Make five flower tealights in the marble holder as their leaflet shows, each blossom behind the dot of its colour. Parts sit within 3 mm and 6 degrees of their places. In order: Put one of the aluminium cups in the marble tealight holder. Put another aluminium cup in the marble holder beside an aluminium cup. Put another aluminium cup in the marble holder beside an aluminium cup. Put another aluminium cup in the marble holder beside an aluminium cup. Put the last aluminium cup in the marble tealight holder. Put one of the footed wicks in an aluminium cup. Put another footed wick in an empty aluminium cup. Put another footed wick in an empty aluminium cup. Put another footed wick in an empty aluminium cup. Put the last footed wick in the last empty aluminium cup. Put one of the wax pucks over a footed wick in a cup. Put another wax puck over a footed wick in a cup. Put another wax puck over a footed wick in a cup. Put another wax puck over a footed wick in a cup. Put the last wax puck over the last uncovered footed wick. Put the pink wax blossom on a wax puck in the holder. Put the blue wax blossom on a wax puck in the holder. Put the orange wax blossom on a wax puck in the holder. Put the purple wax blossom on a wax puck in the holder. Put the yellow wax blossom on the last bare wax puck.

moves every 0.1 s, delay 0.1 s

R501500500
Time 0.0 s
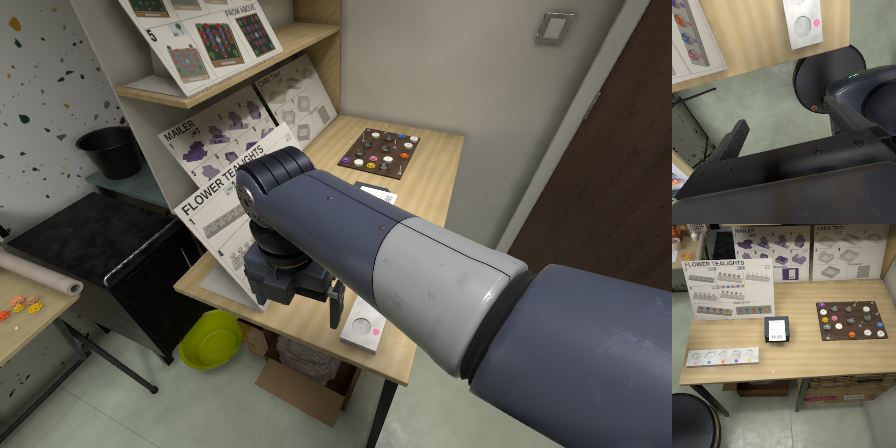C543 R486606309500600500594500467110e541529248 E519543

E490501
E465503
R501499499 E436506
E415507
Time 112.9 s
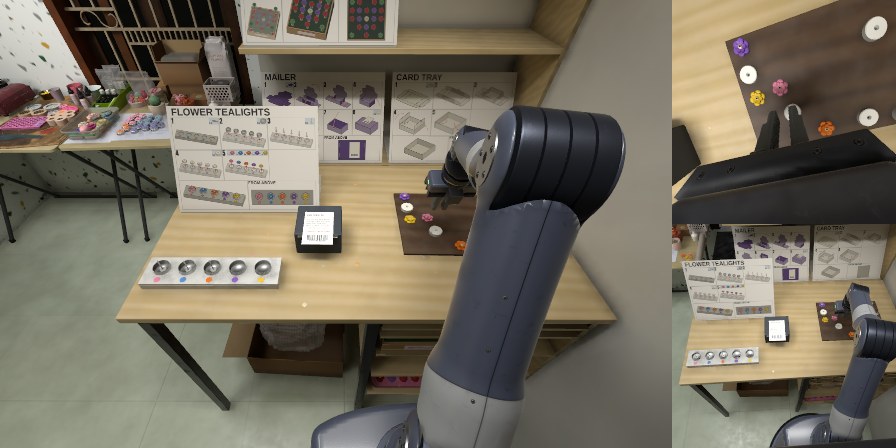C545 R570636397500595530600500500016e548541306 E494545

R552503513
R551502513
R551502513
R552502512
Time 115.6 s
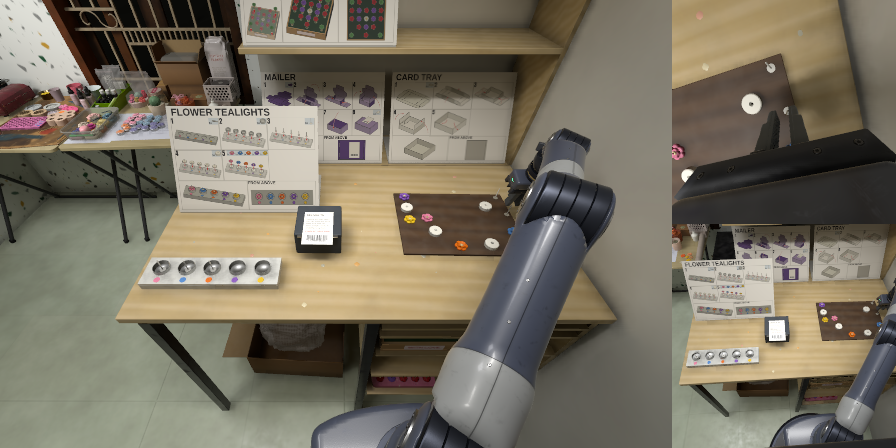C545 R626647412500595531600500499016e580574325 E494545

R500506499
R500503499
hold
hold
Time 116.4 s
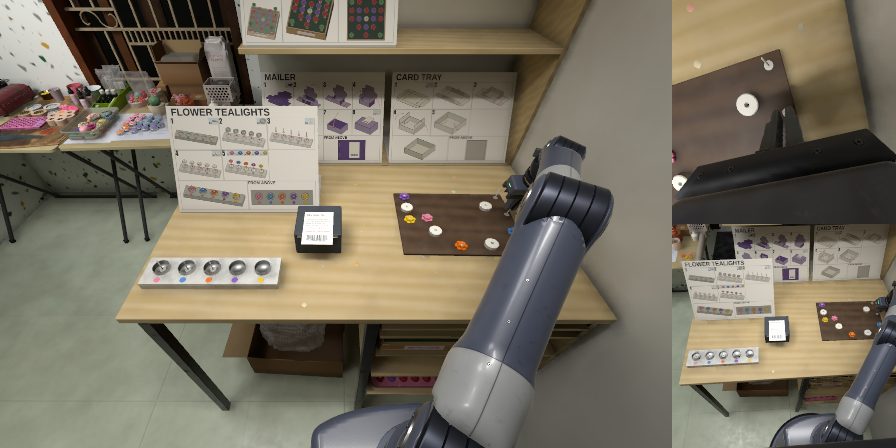C545 R626650412500595531600500499003e580575325 E494545

hold
hold
R499492499
R495486498
R481483494
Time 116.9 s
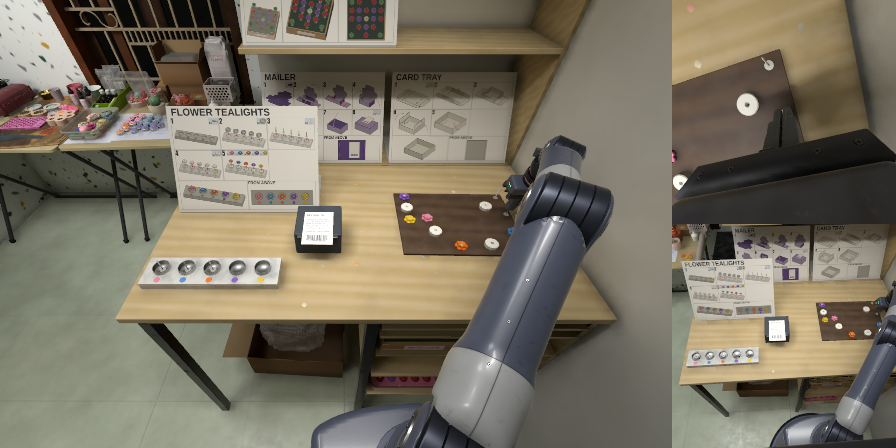C545 R626649412500595531600500499001e580574325 E494545

R465484490
R454485487
R450489485
R448491484
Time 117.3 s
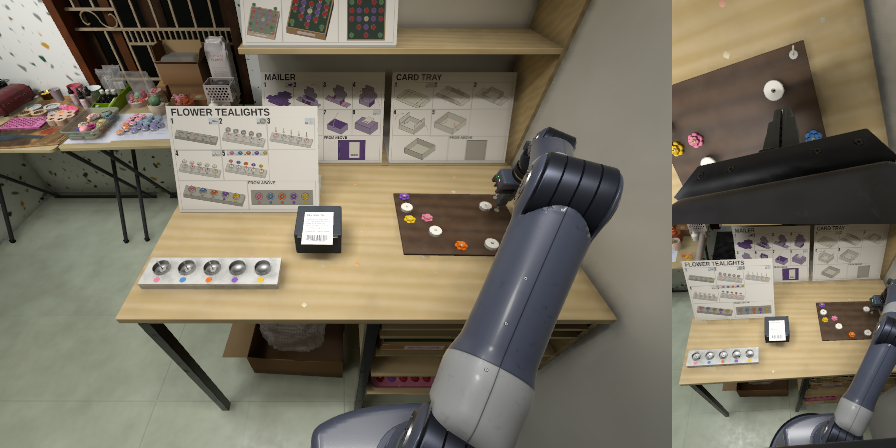C545 R613643409500595531600500499001e572562320 E494545

R448491484
R447491485
R447491485
R448492485
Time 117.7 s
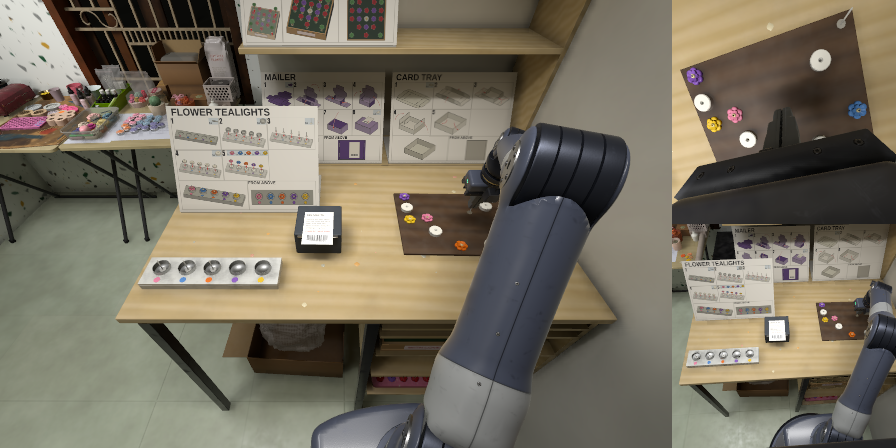C545 R590639402500595531600500499001e559549313 E494545

R449492485
R448491485
R448491485
R447492485
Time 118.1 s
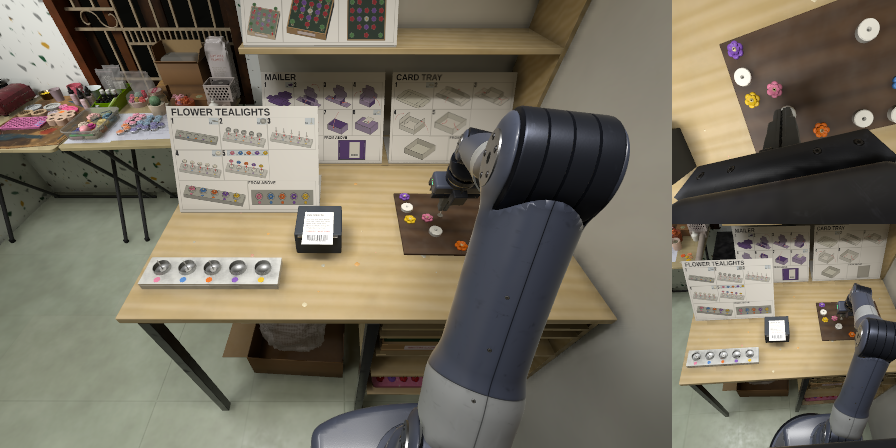C545 R567636396501595531600500499001e548541305 E494545

R448492485
R448491485
R449491485
R449492485
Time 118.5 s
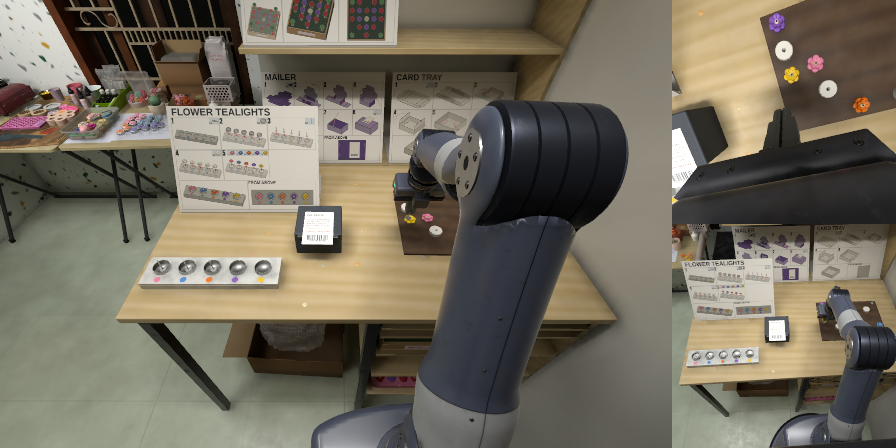C545 R544632389501595531600500499001e539536297 E494545

R448492485
R448492485
R448492485
R448491485
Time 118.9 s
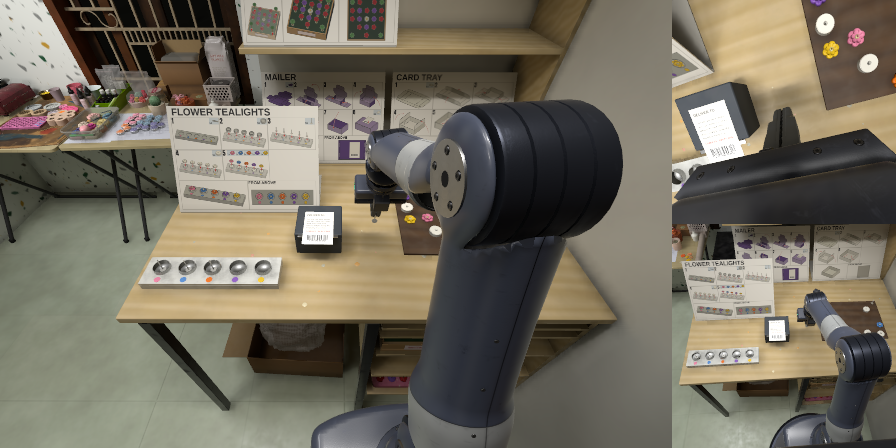C545 R521629382501595531600500499001e532533291 E494545

R448492485
R448492485500499500500
R448492485
R449491485
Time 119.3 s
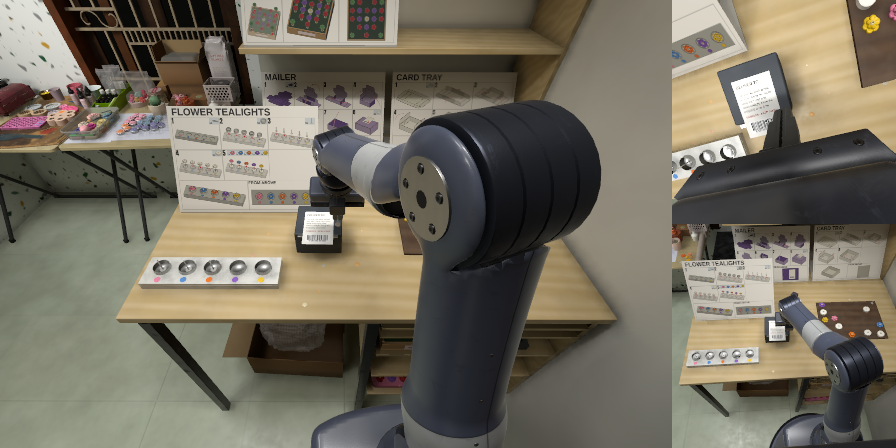C545 R498626376501595531600499499001e525533287 E494545

R450492486
R449492486
R449492485500500501500
R448492485
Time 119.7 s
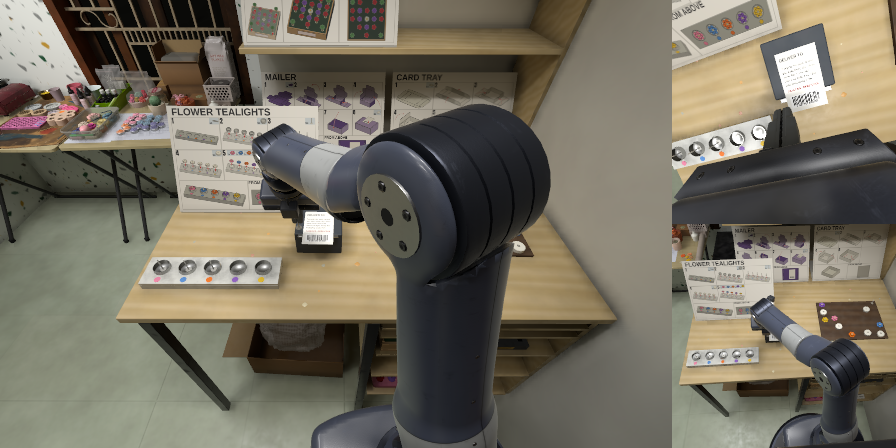C545 R475622369501595531600499499001e518534286 E494545

R449493485
R452494486
R457499488
R465515490
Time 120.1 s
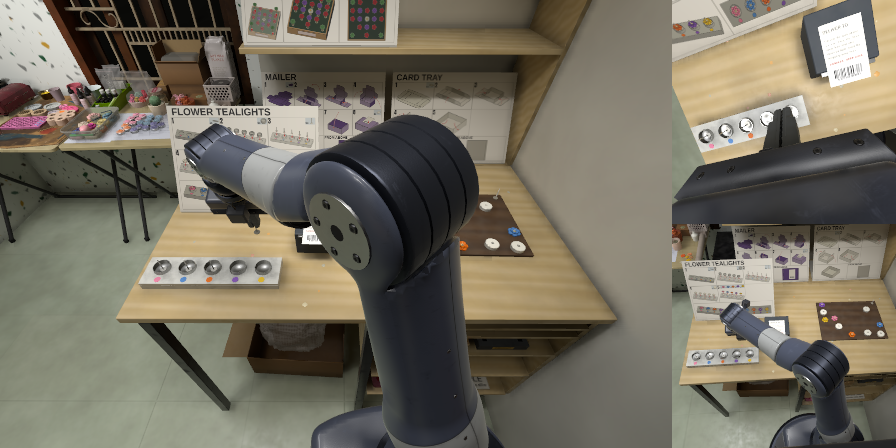C545 R453619363501595531600499499001e509536287 E494545

R474531492
R485541495
R493544497
R497534499
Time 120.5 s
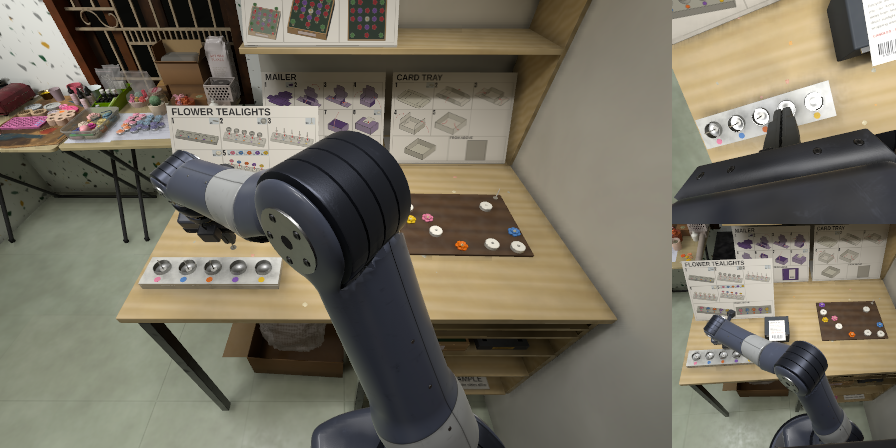C545 R441631359501595531600499499001e500541291 E494545

R500521499
R501509499
R501502499
hold
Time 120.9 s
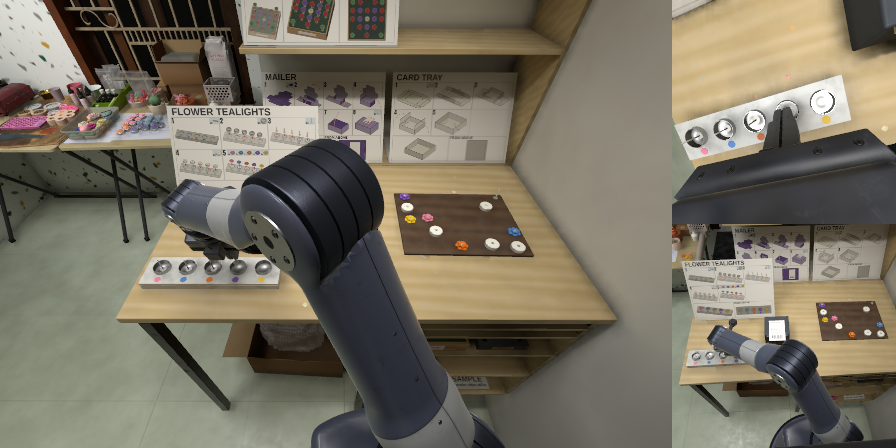C545 R440642359501595531600500499001e496544294 E494545

hold
R501499500
hold
R502499500
R503500500
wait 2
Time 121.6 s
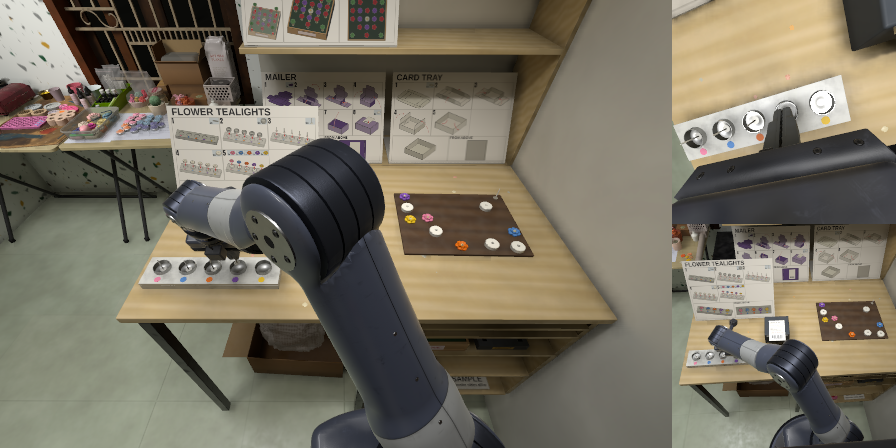C545 R440642359501595531600500499001e496544294 E494545

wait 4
R501502499
R501506498
R500509498
R500510499
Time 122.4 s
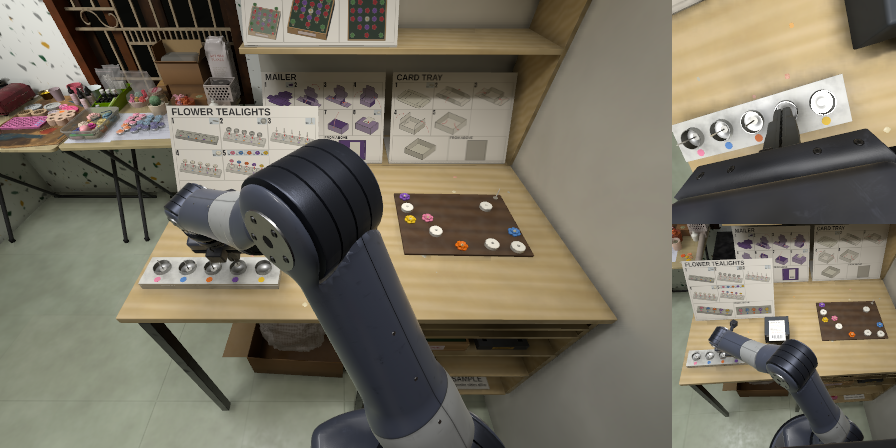C545 R440644359500595531600500499001e496545294 E494545

R501509499
R501507499
R501504499
R501501500500499500515
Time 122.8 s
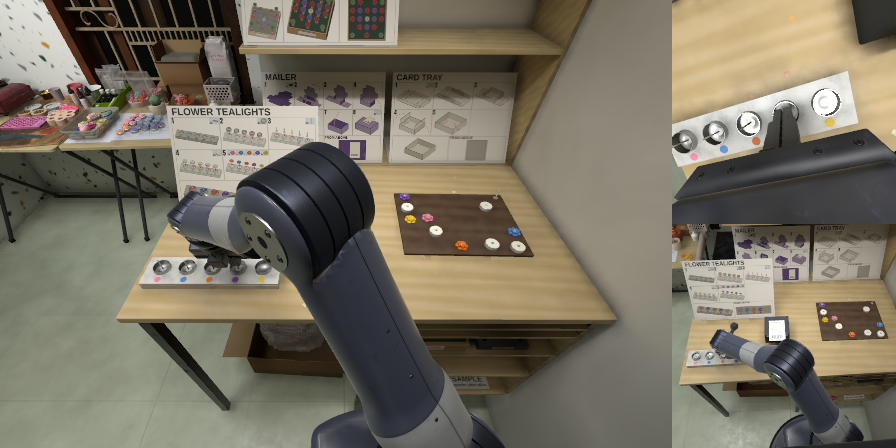C545 R440648359501595531600500499001e495546295 E494545

hold
hold
hold
hold
